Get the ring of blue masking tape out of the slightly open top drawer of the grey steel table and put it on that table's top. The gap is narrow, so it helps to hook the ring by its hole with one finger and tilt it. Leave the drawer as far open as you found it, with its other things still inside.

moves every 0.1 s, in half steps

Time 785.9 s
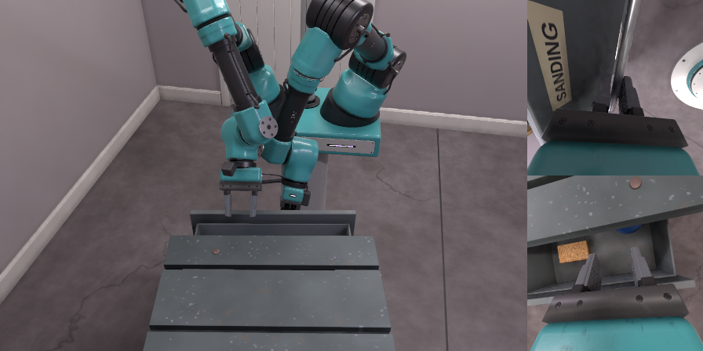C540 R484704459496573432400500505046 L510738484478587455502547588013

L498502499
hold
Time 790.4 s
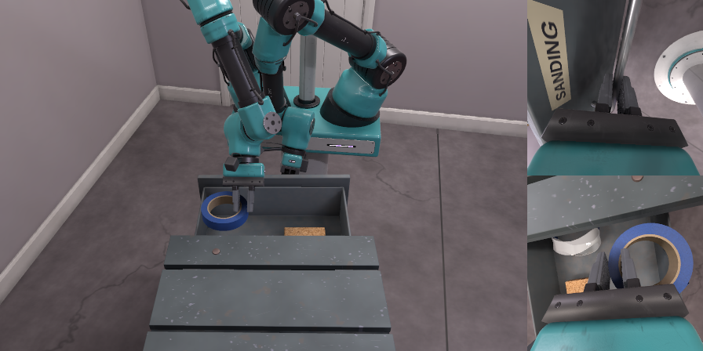C540 R485701462496573432400500505020 L511738520478586454501547588012

R503410463
R505428433501498498500
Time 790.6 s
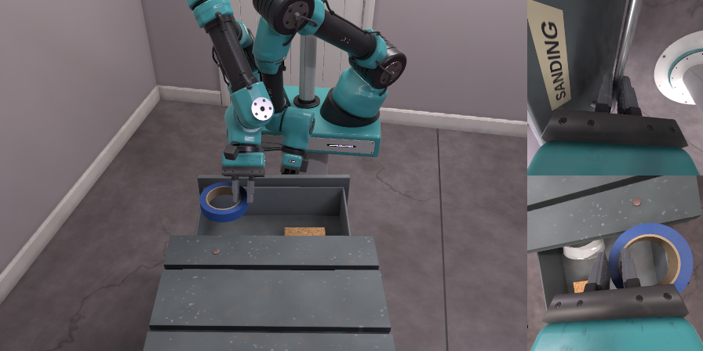C540 R486692457496573432400500505020 L511738520478586454501547588012

R504458410
R503480396 L501500498
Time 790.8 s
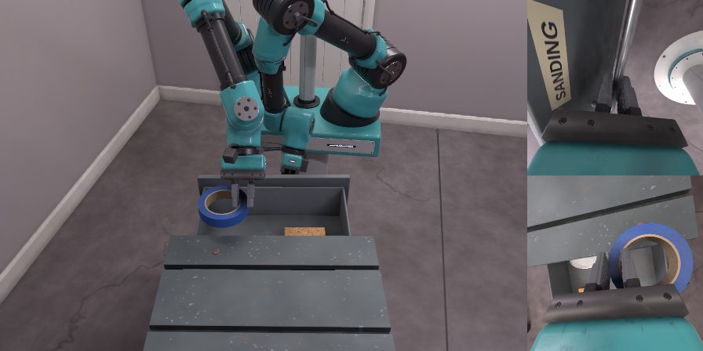C540 R486688447497573432400500505020 L511738520478586454501547588012

R503496391 L501500490
R504502389 L500500479
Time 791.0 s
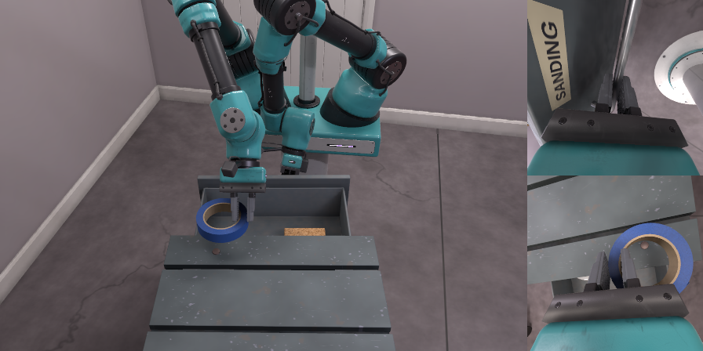C540 R486688435497573432400500505020 L511738519478586454501547588012

R503506391 L500500457
R503504391 L500502436
